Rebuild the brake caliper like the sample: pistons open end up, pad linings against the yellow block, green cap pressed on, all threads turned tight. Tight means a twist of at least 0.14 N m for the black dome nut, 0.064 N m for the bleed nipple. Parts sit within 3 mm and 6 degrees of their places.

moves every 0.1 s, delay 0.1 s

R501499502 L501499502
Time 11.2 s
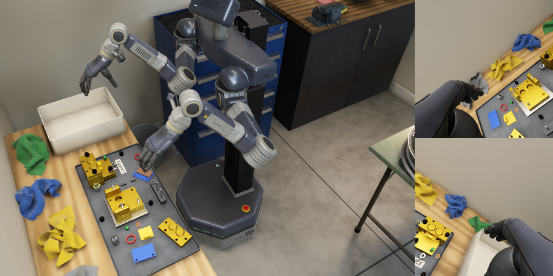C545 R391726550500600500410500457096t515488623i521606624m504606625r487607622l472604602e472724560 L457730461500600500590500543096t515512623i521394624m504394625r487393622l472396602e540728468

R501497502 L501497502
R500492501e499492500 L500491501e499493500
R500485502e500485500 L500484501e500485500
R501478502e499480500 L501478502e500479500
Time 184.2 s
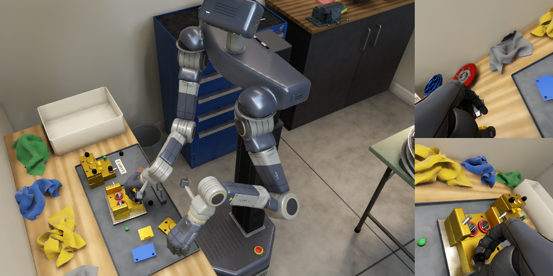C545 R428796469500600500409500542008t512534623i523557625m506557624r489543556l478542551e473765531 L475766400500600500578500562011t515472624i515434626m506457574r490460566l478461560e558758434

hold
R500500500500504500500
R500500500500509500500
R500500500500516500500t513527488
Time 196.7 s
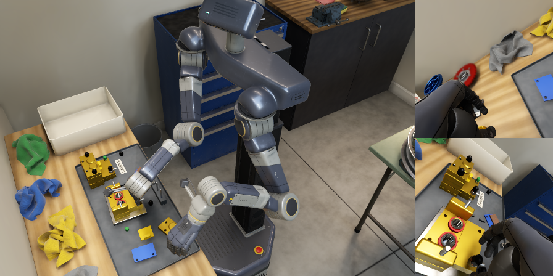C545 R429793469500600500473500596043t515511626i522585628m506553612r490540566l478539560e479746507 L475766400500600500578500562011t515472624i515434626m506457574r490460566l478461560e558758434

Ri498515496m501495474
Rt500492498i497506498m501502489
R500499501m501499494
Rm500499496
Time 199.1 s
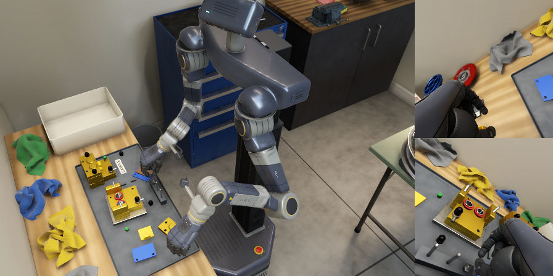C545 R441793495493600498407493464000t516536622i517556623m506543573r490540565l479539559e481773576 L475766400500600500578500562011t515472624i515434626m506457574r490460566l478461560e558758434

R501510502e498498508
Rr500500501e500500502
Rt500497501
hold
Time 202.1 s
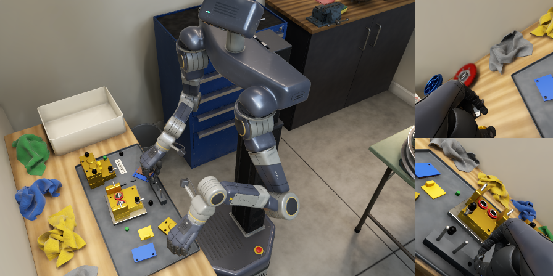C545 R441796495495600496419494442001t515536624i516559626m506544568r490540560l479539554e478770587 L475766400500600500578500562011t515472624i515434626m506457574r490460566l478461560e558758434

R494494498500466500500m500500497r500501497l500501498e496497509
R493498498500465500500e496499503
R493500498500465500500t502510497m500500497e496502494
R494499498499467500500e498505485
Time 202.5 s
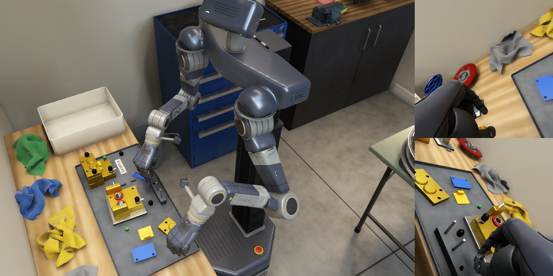C545 R437794494498600495457494410001t515536624i516559626m506544565r490540557l479540552e476769590 L475766400500600500578500562011t515472624i515434626m506457574r490460566l478461560e558758434

R496499498499477500500m500501498r499501499l500501499e502505483
R498499499499488501500e505504485
R499499500500493501500
R499499501500494500500r500502499l500501500e506504486
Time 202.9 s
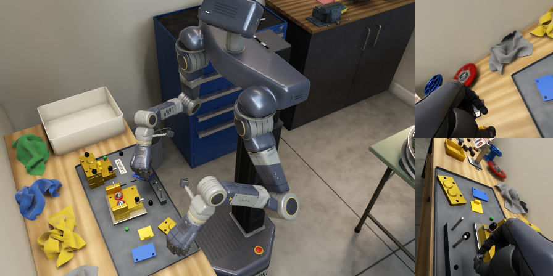C545 R436794493499600493486493401002t515536624i516559626m506545563r490541557l479541551e476771584 L475766400500600500578500562011t515472624i515434626m506457574r490460566l478461560e558758434

R500500501500494500500e507503485
R502505504501494499500e517504480
R505508506502494498500e534505464
R501501501500494500500e537502446
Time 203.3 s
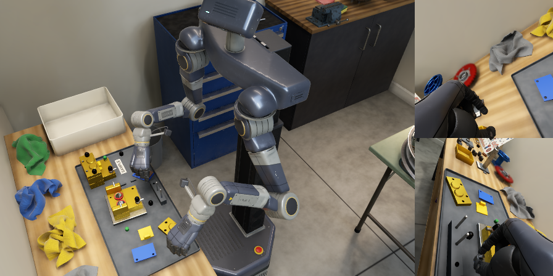C545 R436795494501600494496494400002t515536624i516559626m506545563r490543556l478542551e481773576 L475766400500600500578500562011t515472624i515434626m506457574r490460566l478461560e558758434

R496493496499494502500e523499447
R495494497500494502500e509497462
R498498500500493500500
R498500500500484499500
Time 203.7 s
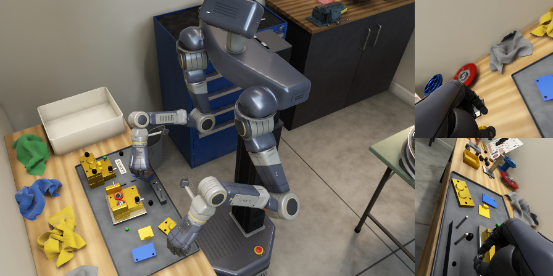C545 R435794492500600494506493400002t515536624i516559626m506545563r490543556l478542551e491773557 L475766400500600500578500562011t515472624i515434626m506457574r490460566l478461560e558758434

R495501499500473500500
R493500497500467500500
R493499497500466500500
R494498498500472501500
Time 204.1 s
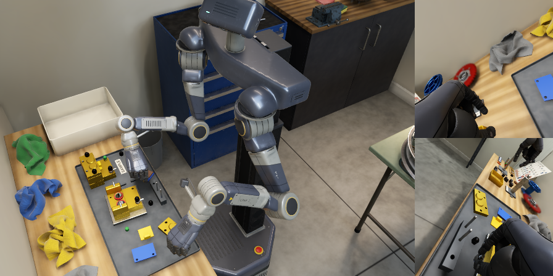C545 R433794491504600494545493411002t515536624i516559626m506545563r490543556l478542551e486769538 L475766400500600500578500562011t515472624i515434626m506457574r490460566l478461560e558758434

R495498500500481501500e476497496
R497499500500486500500e474504515
R498500500500487500500e472505523
R499500500500487500500e473503522
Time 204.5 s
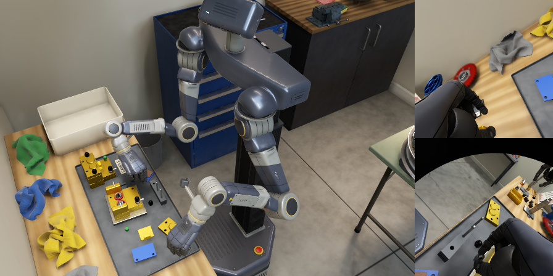C545 R430793490505600496570494429002t515536624i516559626m506545563r490543556l478542551e474767536 L475766400500600500578500562011t515472624i515434626m506457574r490460566l478461560e558758434

R499500499500486500500e472500519
R498500498499484500500e468496517
R497500499499482500500e466493514
R497500500500480500500e465490511
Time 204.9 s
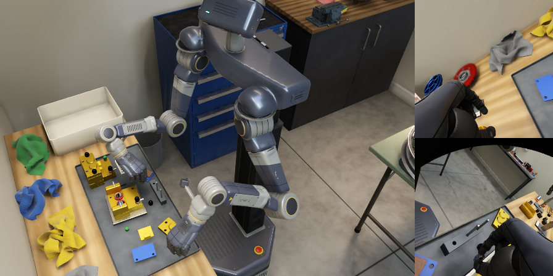C545 R429794489506600497584493447002t515536624i516559626m506545563r490543556l478542551e461767545 L475766400500600500578500562011t515472624i515434626m506457574r490460566l478461560e559758434

R497500499500476500500e460483508
R495500497500470500500e455475503
R494500497500467500500e454468497
R494500498500466500500e459464490
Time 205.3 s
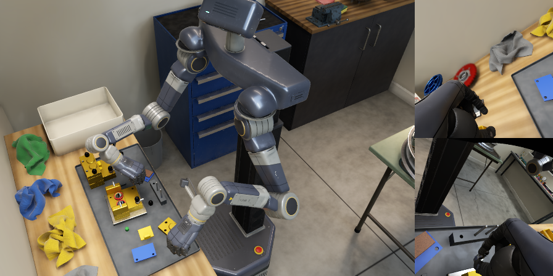C545 R427794488506600499599494485002t515536624i516559626m506545563r490543556l478542551e443760548 L475766400500600500578500562011t515472624i515434626m506457574r490460566l478461560e559758434

R494500498500465500500e465461484
R495500497500464500500e472460478
R495499497500465500500e480461474
R494499498500465500500e488463472
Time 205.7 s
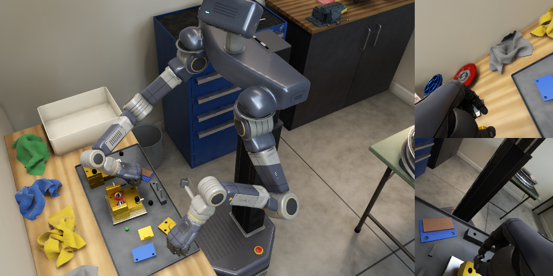C545 R424794487506600503592494538002t515536624i516559626m506545563r490543556l478542551e428743542 L475766400500600500578500562011t515472624i515434626m506457574r490460566l478461560e559758434

R494500498500467500500e495469473
R495500498500472500500e500477476
R497501499500479500500e503487483
R499503500500487500500
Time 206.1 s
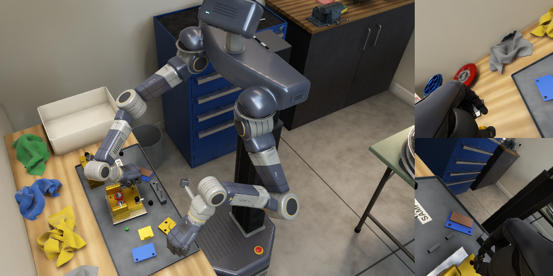C545 R421794485504600505566493575002t515536624i516559626m506545563r490543556l478542551e425730531 L475766400500600500578500562011t515472624i515434626m506457574r490460566l478461560e559758434

R500503501500494500500
hold
hold
R501500502
R501503502499500500500
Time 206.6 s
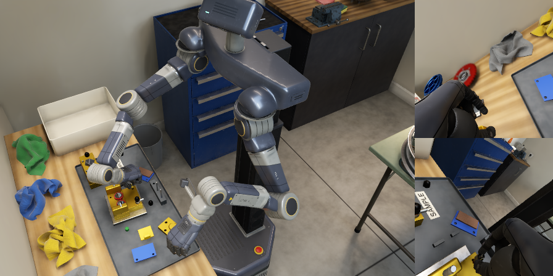C545 R421795485504600506559493580002t515536624i516559626m506545563r490543556l478542551e426729528 L475766400500600500578500562011t515472624i515434626m506457574r490460566l478461560e559758434

R501505502498500500500
R501506502t503510497
R501506502
R501504502
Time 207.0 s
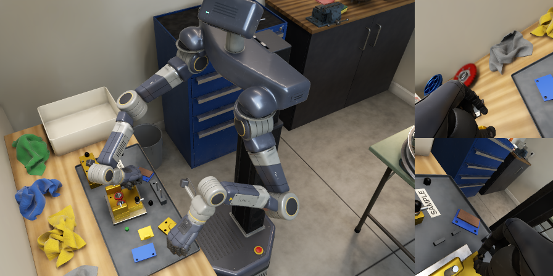C545 R421797485504600504559494580002t516536624i516559626m506545563r490543556l478542551e426730529 L475766400500600500578500562011t515472624i515434626m506457574r490460566l478461560e559758434

hold
hold
hold
R501501502500506499500
R501501502500513499500
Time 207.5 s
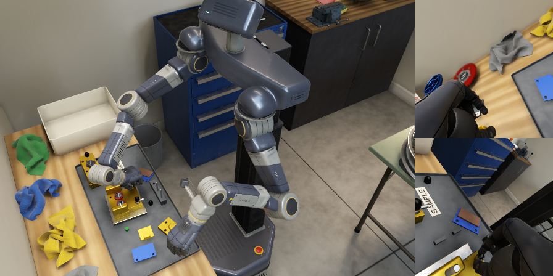C545 R421798485504600504559494580002t516535624i516558626m506545563r490543556l478542551e426730529 L475766400500600500578500562011t515472624i515434626m506457574r490460566l478461560e559758434

R500501502499522500500
R500501502499531501500
R500501502500542500500e492511529
R500501502500551500500
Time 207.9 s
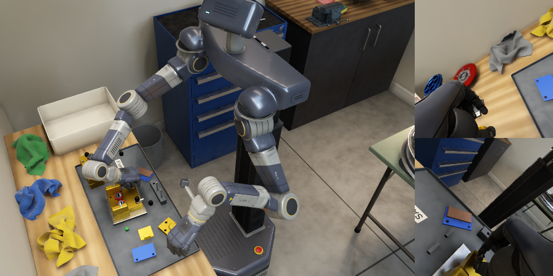C545 R421798485505600502582495558002t516535624i516558626m506545563r490543556l478542551e424733534 L475766400500600500578500562011t515472624i515434626m506457574r490460566l478461560e558758434

R500501502500555500500
R500501502499556499500e506530557
R500501502499557499500
R501501502500558500500
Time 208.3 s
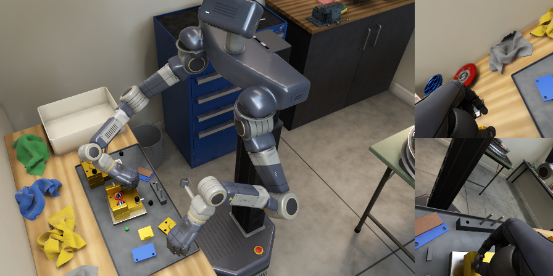C545 R421798485505600498598495482001t516535624i516558626m506545563r490543556l478542551e424743555 L475766400500600500578500562011t515472624i515434626m506457574r490460566l478461560e559758434

R501501502500558500500e536534549
R501501502499557500500
R501501502499557500500
R501501501500557500500
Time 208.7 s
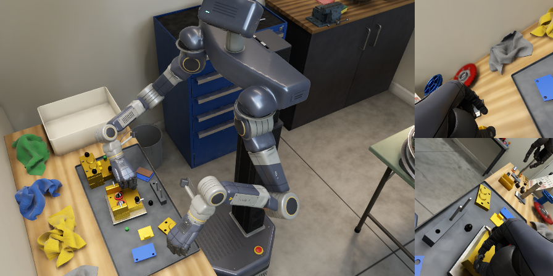C545 R421798486502600495549495413001t516536624i516559626m506545563r490543556l478542551e439758577 L475766400500600500578500562011t515472624i515434626m506457574r490460566l478461560e559758434

R501500501500555500500
R501500501499553500500
R500500501499550500500
R500499501500547500500
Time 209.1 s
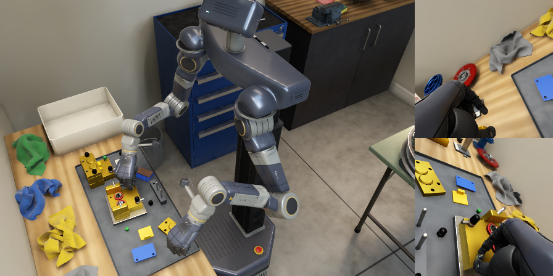C545 R421798486498600495469495405001t517536624i516559626m506545563r490543556l478542551e466771577 L475766400500600500578500562011t515472624i515434626m506457574r490460566l478461560e558758434

R501500501501546500500t500510497
R501501501501545501500
R501501501500544501500
R500501502500546500500
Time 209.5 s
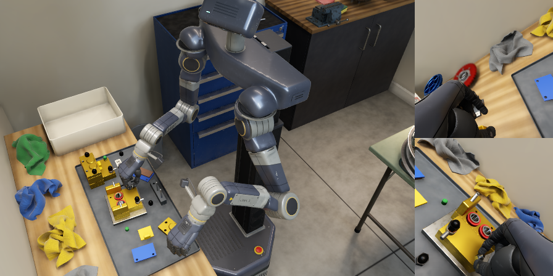C545 R421799486496600499415496447001t516536624i516559626m506545563r490543556l478542551e473773571 L475766400500600500578500562011t515472624i515434626m506457574r490460566l478461560e558758434

R500500502500550500500
R500500501500545501500e464486460
R500500501500533501500
R500499501500525500500
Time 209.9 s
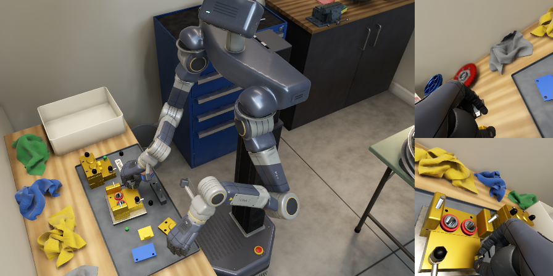C545 R421798486495600501401495513001t516536624i516559626m506545563r490543556l478542551e456768558 L475766400500600500578500562011t515472624i515434626m506457574r490460566l478461560e558758434

R500500502500522500500
R500500501500521500500
R499499500500520500500e511499477
R499499501500517500500e529505477
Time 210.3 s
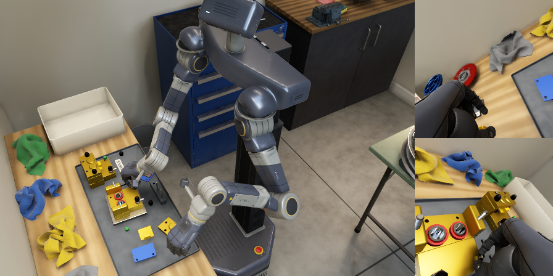C545 R421798486495600503412494547002t515535624i517558626m506545563r490543556l478542551e453765548 L475766400500600500578500562011t515472624i515434626m506457574r490460566l478461560e558758434

R500499502500514500500t504511497e533505479
R500500502500513500500e528501480
R499500502500513500500e524498481
R499500502500513500500e520496481
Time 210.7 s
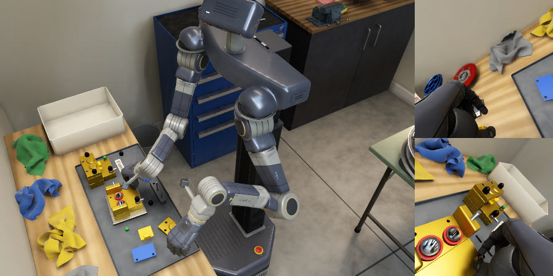C545 R421798486497600504426495567002t515535625i516558626m506545563r490543556l478542551e465767538 L475766400500600500578500562011t515472624i515434626m506457574r490460566l478461560e558758434

R500500502500513501500e517495481
R500500502500512501500e515494481
R499500502500512500500e513492481
R499500502500517500500e513487476
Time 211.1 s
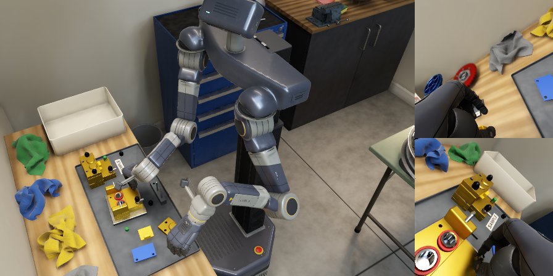C545 R421798486497600505440494580002t516535625i517558626m506545563r490543556l478542551e474765530 L475766400500600500578500562011t515472624i515434626m506457574r490460566l478461560e558758434

R499500502500526500500e514479466
R499500502500531500500e510471460
R499500502500534500500e503466461
R499501502500538501500e493461463
